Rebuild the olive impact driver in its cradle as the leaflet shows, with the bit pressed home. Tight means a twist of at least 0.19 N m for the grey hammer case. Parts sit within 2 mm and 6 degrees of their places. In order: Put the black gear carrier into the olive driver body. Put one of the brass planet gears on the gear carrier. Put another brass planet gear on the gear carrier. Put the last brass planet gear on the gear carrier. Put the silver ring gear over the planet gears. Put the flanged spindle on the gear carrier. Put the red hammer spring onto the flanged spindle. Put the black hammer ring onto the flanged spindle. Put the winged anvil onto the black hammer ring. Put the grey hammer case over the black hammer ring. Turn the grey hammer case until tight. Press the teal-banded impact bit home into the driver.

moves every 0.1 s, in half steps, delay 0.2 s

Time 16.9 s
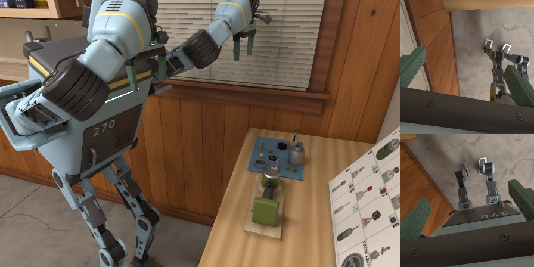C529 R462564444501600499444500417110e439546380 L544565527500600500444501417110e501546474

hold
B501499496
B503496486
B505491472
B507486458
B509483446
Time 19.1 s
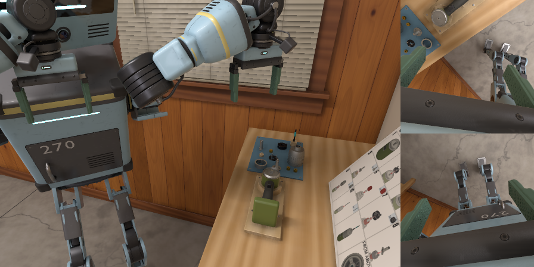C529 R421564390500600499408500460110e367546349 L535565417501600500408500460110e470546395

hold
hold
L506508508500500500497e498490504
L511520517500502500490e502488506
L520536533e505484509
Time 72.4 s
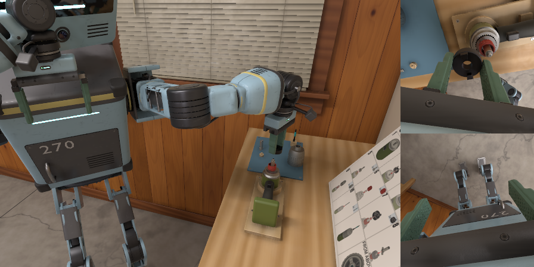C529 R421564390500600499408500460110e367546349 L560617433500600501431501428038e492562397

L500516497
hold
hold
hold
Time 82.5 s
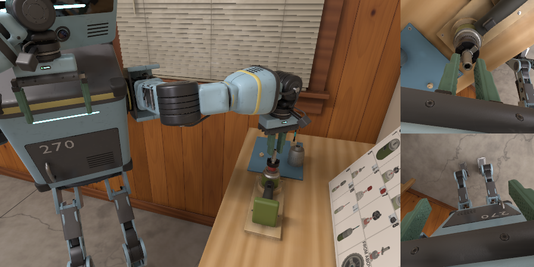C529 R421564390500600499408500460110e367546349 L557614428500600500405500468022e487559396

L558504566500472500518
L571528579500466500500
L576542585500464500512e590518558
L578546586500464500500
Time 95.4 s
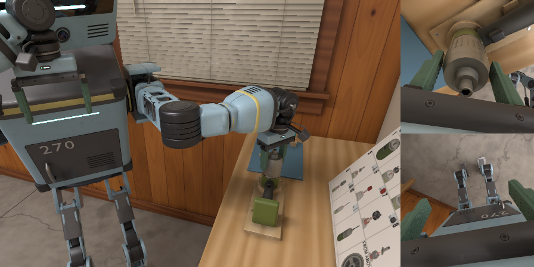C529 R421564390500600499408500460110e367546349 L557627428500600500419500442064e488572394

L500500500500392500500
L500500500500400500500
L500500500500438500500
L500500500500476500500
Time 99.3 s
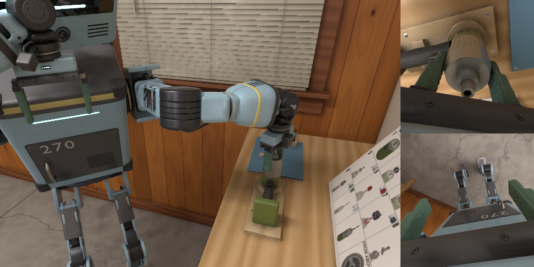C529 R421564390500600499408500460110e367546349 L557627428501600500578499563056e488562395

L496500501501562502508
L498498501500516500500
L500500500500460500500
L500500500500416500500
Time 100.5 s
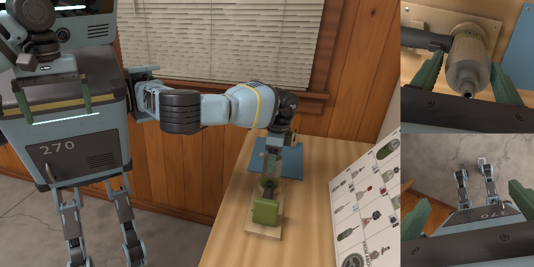C529 R421565390500600499408500460110e367546348 L557627428500600500527500596064e488565395

L500500500500392500500
L501500502502394499500
L501500502502394499500e499506498
L500500500500394500500
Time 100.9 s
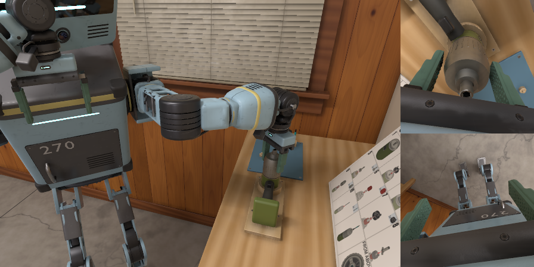C529 R421564390500600499408500460110e367546349 L557627428500600500450500587064e488568394

L499500498500394500500
L500500500500392500500
L500500500500392500500
L500500500500394500500
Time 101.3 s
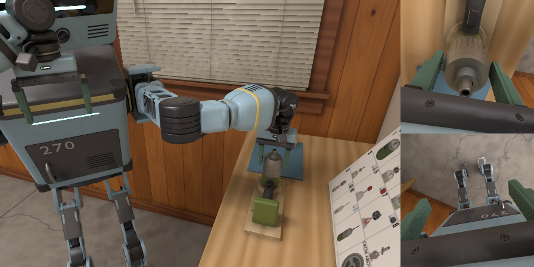C529 R421564390500600499408500460110e367546349 L557627428500600500407500536064e488570394

L500500500500394500500
L500500500500394500500e500504500
L500500500500394500500
L500500500500392500500
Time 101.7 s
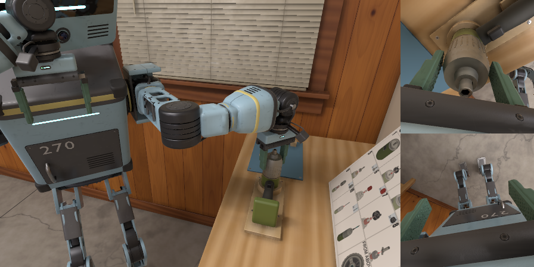C529 R421564390500600499408500460110e367546349 L557627428500600500413500450064e488572393

L500500500500392500500
L500500500500400500500
L500502500500438500500
L500500500500478500500
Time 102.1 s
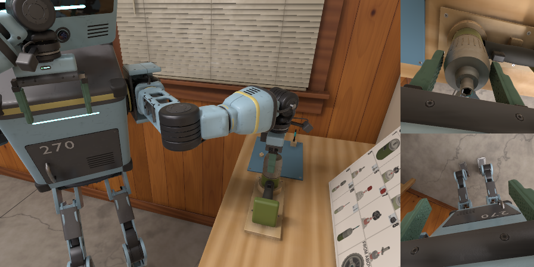C529 R421564390500600499408500460110e367546349 L557627428500600500475500403064e488574393

hold
L500500500500500500488
hold
hold
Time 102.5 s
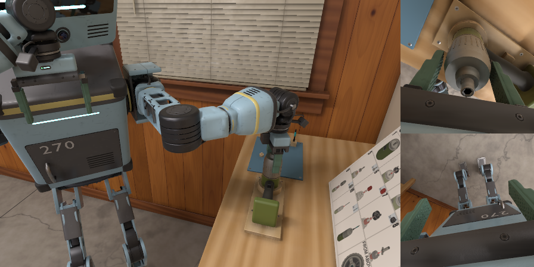C529 R421564390500600499408500460110e367546349 L557627428500600500502500400064e488575393

hold
L500500500500500500494
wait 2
L500500500498544501500e501490502
L500500500498588501500
L500500500498606501500
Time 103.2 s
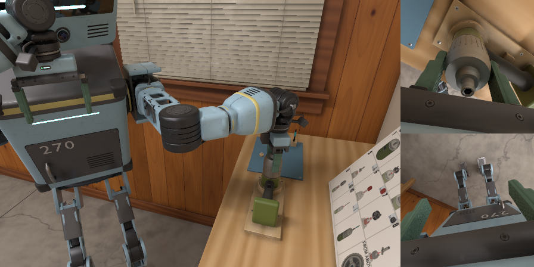C529 R421564390500600499408500460110e367546349 L557627428500600500499500400056e488575393

L500500500498606501500
L499500498498606501500
L500500497498606501500e501486502
L499500498498608501500
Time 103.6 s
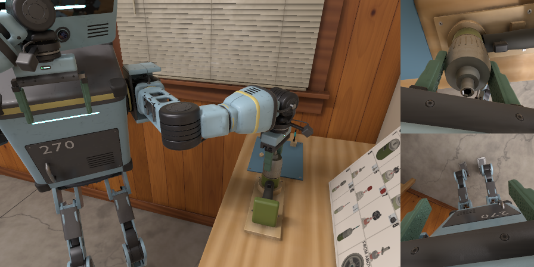C529 R421564390500600499408500460110e367546349 L557627428500600500430501429056e488573394

L499500498498608501500
L497500497498608501500
L497500497498606501500
L497500497498606501500
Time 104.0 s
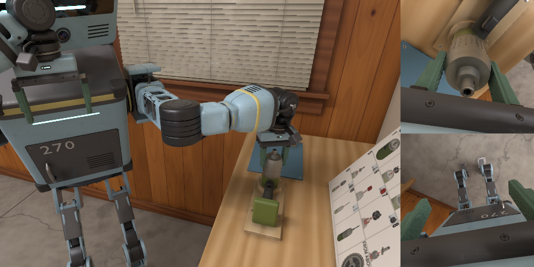C529 R421564390500600499408500460110e367546349 L557627428501600500400501500056e488571394

L497500497500608503500e498486501
L496500498500608503500
L495500497500606503500
L495500497500606503500
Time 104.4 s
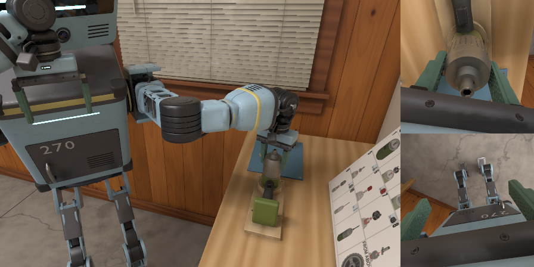C529 R421564390500600499408500460110e367546349 L557627428501600500423501563056e488569394

L493500498500608503500
L494500500501608502500e501480504
L494500500501608502500
L494500500500606500500
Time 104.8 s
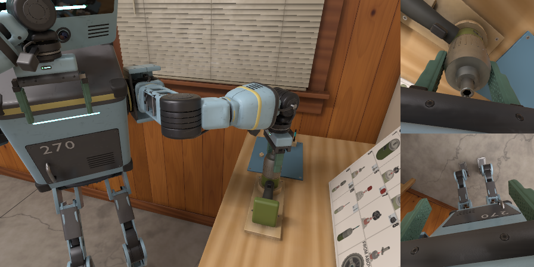C529 R421564390500600499408500460110e367546349 L558627428501600500500500600056e488567394

L494500500500606500500
L494500500501606502500
L494500500501608502500
L496500501500608500500
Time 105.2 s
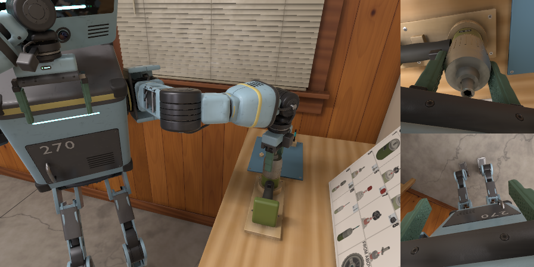C529 R421564390500600499408500460110e367546349 L557628428501600500571500571056e488563395

L496498501500600500510
L496498501500562500508
L498498501500524500500
hold
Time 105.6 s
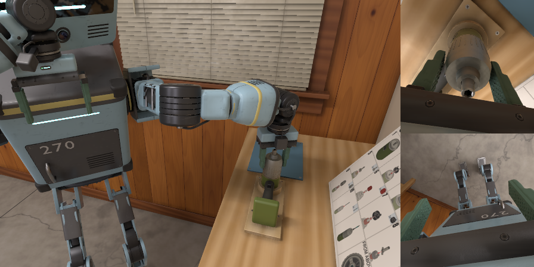C529 R421564390500600499408500460110e367546349 L557627428500600500600500505065e488560396

L500502500500492500500
L500502500500454500500
L500500500500416500500
L500498500500398500500e502508499
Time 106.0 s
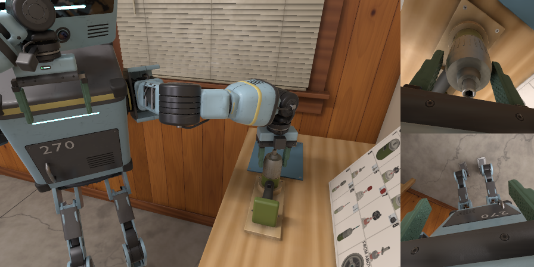C529 R421564390500600499408500460110e367546349 L557628428500600500600500506064e488560396

L500500500500394500500
L500500500500392500500
L500500500501392502500
L500500500500394500500
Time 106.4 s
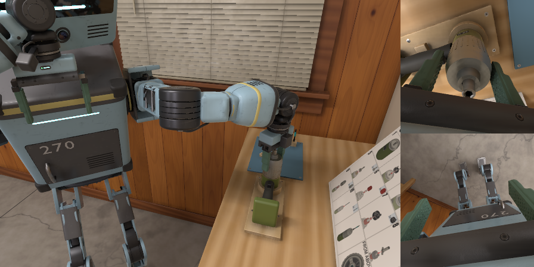C529 R421564390500600499408500460110e367546349 L557627428500600500569500572064e488562395

L500502500500394500500
L501500502500394500500
L500500500500394500500
L500500500501392502500e499506498
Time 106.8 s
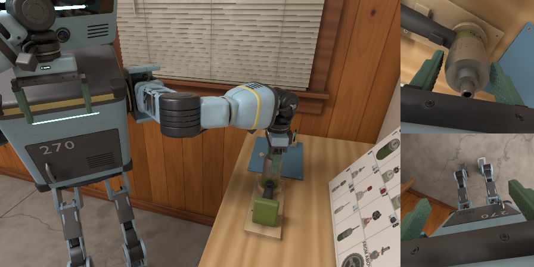C529 R421564390500600499408500460110e367546349 L557627428500600500498500600064e488566394

L500500500501392502500
L500500500500394500500
L498500501502394499500
L500500500500394500500
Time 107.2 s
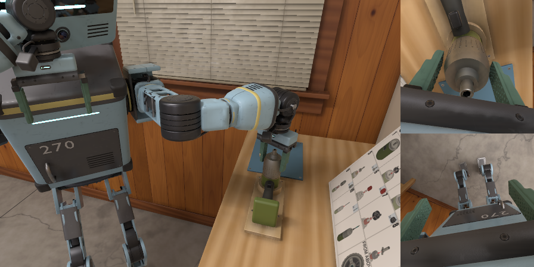C529 R421564390500600499408500460110e367546349 L557627428500600500434500575064e488568394

L500500500500394500500
L501500502500392500500
L500500500501392502500
L500500500501394502500e500502500
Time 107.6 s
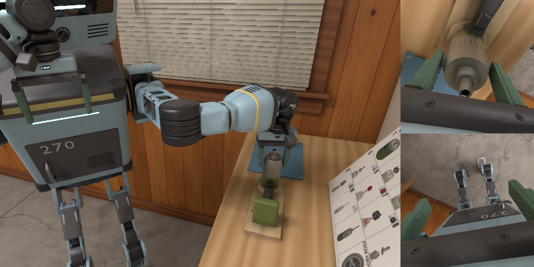C529 R421564390500600499408500460110e367546348 L557627428500600500400500497064e488571394

L500500500500394500500
L500500500500394500500
L500500500500394500500
L502500499500392500500
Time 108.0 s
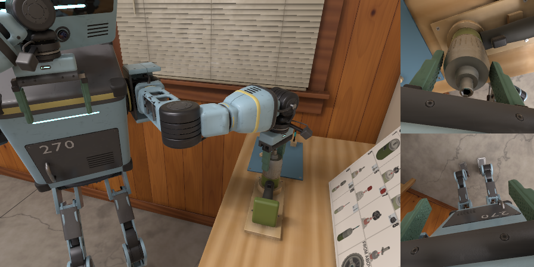C529 R421564390500600499408500460110e367546349 L557627428500600500425500434064e488572394

L500500500500400500500
L500500500500436500500
hold
hold
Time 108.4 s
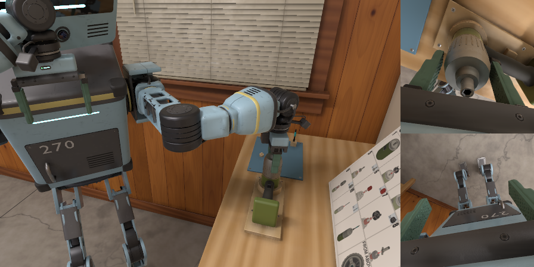C529 R421564390500600499408500460110e367546348 L557627428500600500498500400064e488574394

L500500500500500500488
hold
hold
hold
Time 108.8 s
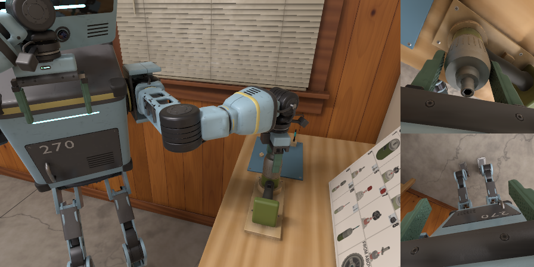C529 R421564390500600499408500460110e367546349 L557627428500600500503500400062e488574394

hold
L500500500500502500494
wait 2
L500500500500542500490
L500500500500584500500e500490500
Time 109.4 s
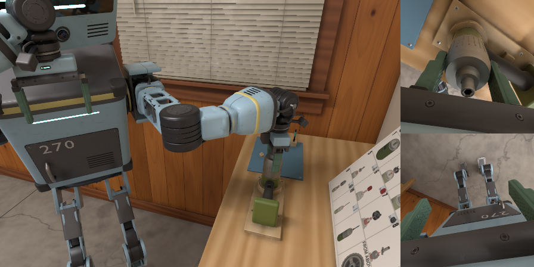C529 R421564390500600499408500460110e367546349 L557627428500600500502500400056e488574394

L500500500500602500500
L500500500500604500500
L500500500500604500500
L499500498500604500500
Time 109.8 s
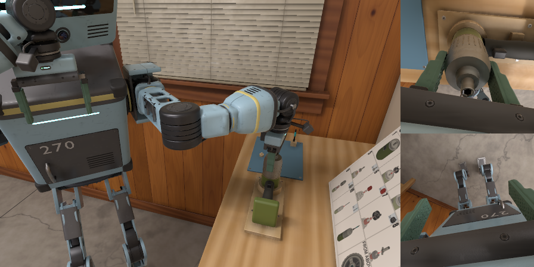C529 R421565390500600499408500460110e367546348 L557627428500600500455500411056e488573394

L499500498500604500500
L499500498500604500500e498486501
L499500498498604501500
L497500497498604501500
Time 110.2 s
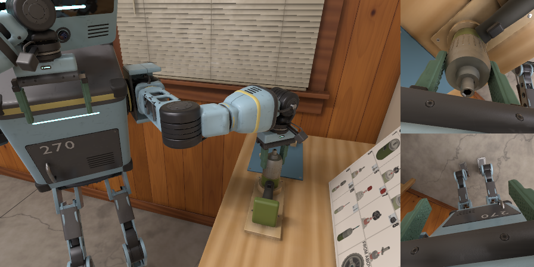C529 R421564390500600499408500460110e367546349 L557627428500600500403500476056e488572394

L497500497498604501500
L497500497498604501500
L496500498498604501500
L496500498498604501500
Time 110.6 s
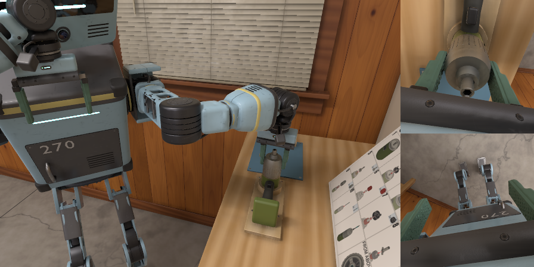C529 R421564390500600499408500460110e367546348 L557627428500600500413500550056e488570394

L496500498498604501500e500480503
L496500498498604501500
L496500498498604501500
L494500500498602501500
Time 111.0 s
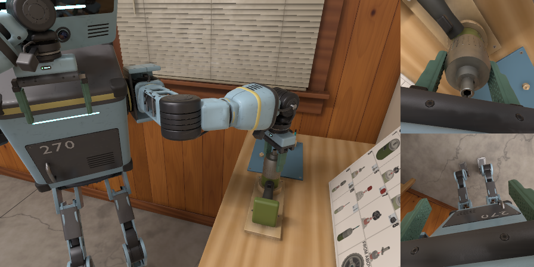C529 R421564390500600499408500460110e367546348 L557627428501600500472500596056e488568394

L494500500500602503500
L494500500500604503500
L494500500500604503500
L494500500500598503500
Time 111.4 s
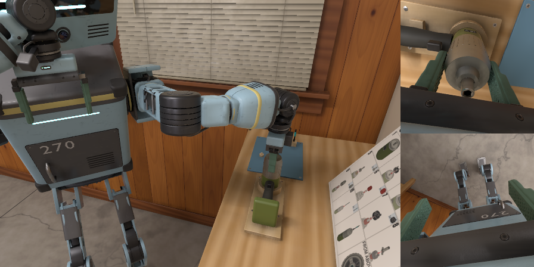C529 R421564390500600499408500460110e367546349 L557627428501600500546500589056e488565395

L496500501500572503500e501482504
L496498501500544503500
L496498501500530503500
L496498501500526503500
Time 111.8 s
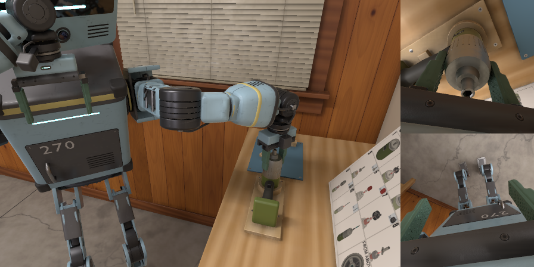C529 R421565390500600499408500460110e367546349 L557628428501600500589499546056e488562395

L496498501500526503500
L496498501500526503500
L496498501500526503500
L496498501500526503500
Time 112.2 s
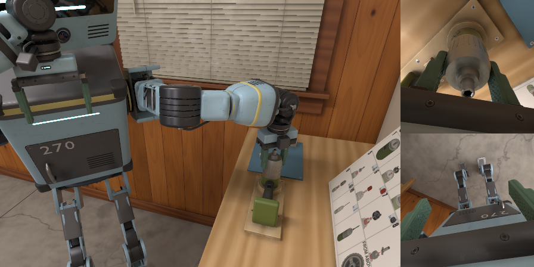C529 R421564390500600499408500460110e367546349 L557628428501600500596499527056e488561396

L496498501501526502500
L496498501501526502500
L496498501500526503500
L496498501500526503500
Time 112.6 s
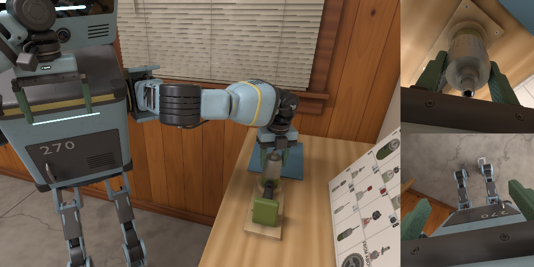C529 R421564390500600499408500460110e367546349 L557628428501600500600499508056e488560396

L496498501501526502500
L496498501501526502500
L496498501500528503500
L496498501500526503500
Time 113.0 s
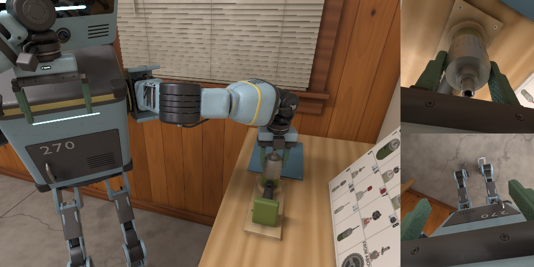C529 R421564390500600499408500460110e367546349 L557628428501600500600499491056e488559396

L496498501501520502500
L497498500501514502500
L497498500500512503500
L500500500500498500500
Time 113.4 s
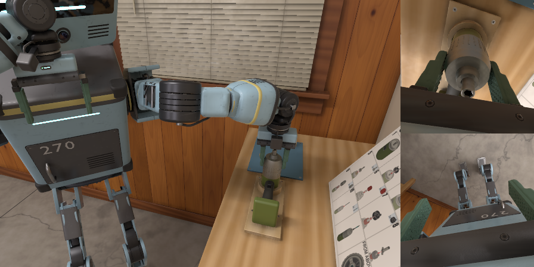C529 R421564390500600499408500460110e367546349 L557628428501600500596499473056e488559396

hold
hold
hold
hold
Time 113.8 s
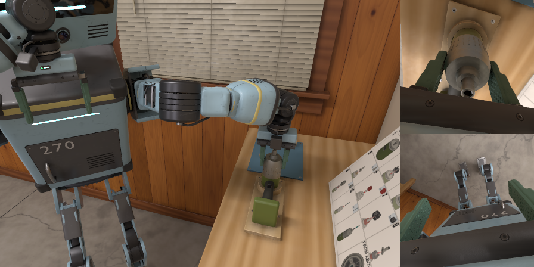C529 R421564390500600499408500460110e367546349 L557628428501600500596499472056e488559396

L498500501500498500510
hold
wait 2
L502498499
L500488500
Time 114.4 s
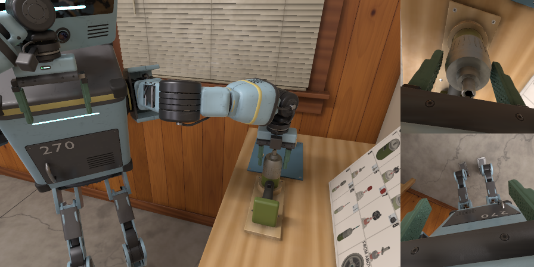C529 R421564390500600499408500460110e367546349 L557628428501600500596499472066e488558396

L500474500
L500456500
L500442500
L500436500
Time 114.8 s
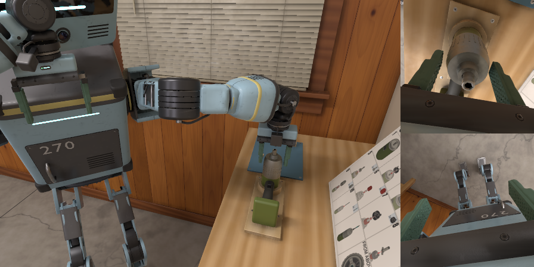C529 R421564390500600499408500460110e367546349 L557624428501600500596499473066e488557397

L501438502501500502496
L514452522501496502500
L531472550500490500489
L547500578498484501500
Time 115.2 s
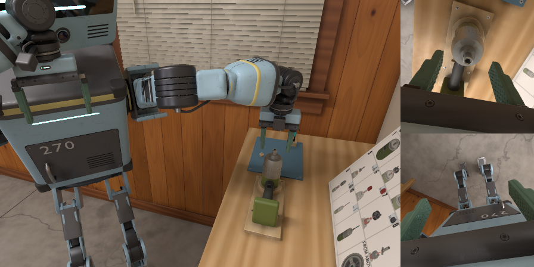C529 R421564390500600499408500460110e367546349 L557610428500600500596500473062e486551398

L557522596498482501493
L562532605500480500500
L565534605502480499493
L565532605502480499500
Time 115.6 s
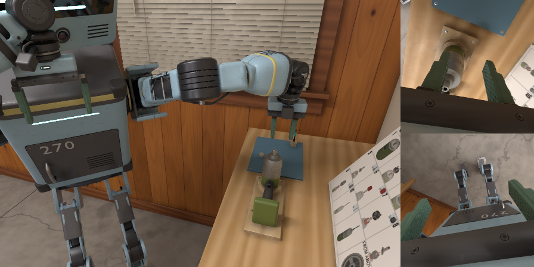C529 R421564390500600499408500460110e367546349 L568611446499600500599501484047e499550406

L563532606499480498493
L563534606499480498500
L563534606502480499493
L563532604502480499500
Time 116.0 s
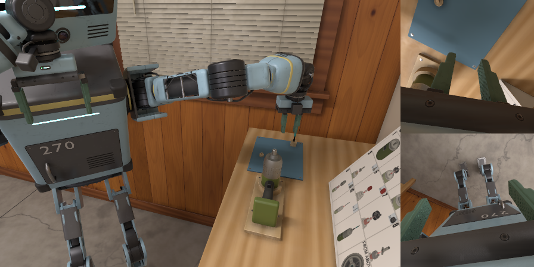C529 R421564390501600499408500460110e367546349 L581618468500600500600500499033e518555421

L562532602500482497495
L556528592500484497500
L547524578499486498500
L530524548499490498500
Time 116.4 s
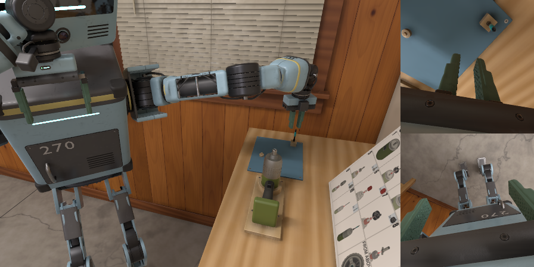C529 R421564390501600499408500460110e367546349 L595625490500600500599500513021e532562443

L515524521
L507514502502498499500
hold
hold
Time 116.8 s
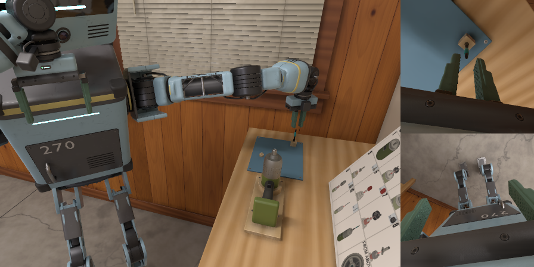C529 R421564390500600499408500460110e367546349 L600630499500600500598500519021e536567458

hold
L499514498
L497532497
L497554497
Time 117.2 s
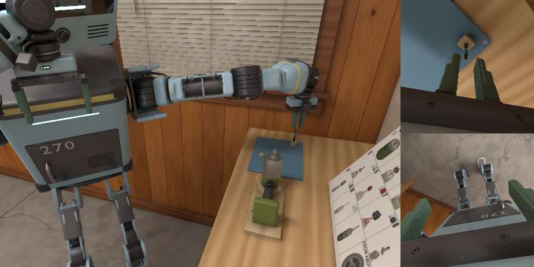C529 R421564390500600499408500460110e367546349 L600631499500600500598500520021e536568458

L499566498
L500558503
L501540502
L500520500
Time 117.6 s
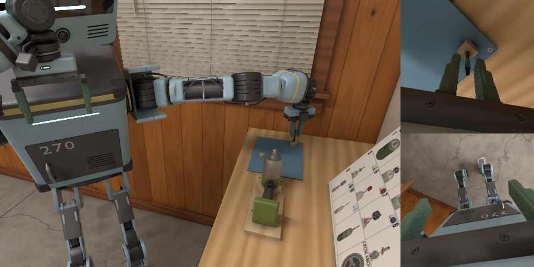C529 R421564390500600499408500460110e367546349 L600641499500600500598500520021e537572457

L499506498500500500479
hold
hold
hold
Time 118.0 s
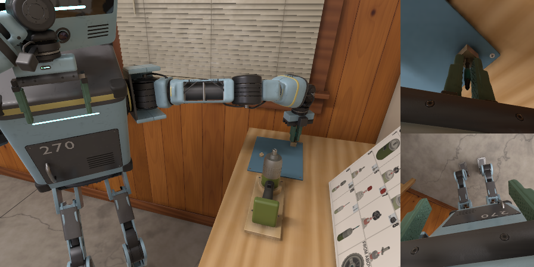C529 R421564390500600499408500460110e367546349 L600646499500600500598500520013e537575458

L500498500
L500488500
L500476500
L499462498
L495450491
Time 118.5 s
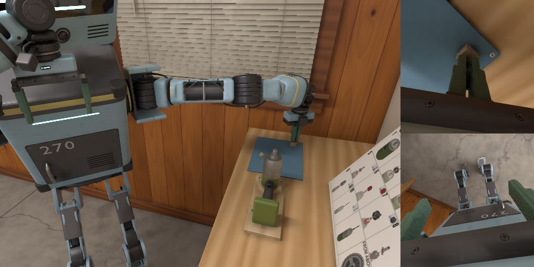C529 R421564390500600499408500460110e367546349 L600645499500600500598500520005e537574458

L479442465
L463440437
L449446415
L442452403
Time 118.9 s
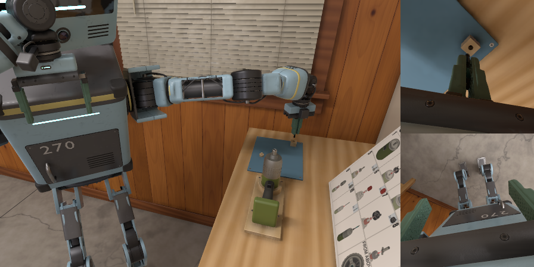C529 R421564390500600499408500460110e367546349 L598635496500600500598500520005e536569453

L439456400
L438456398
L438456398
L438456398
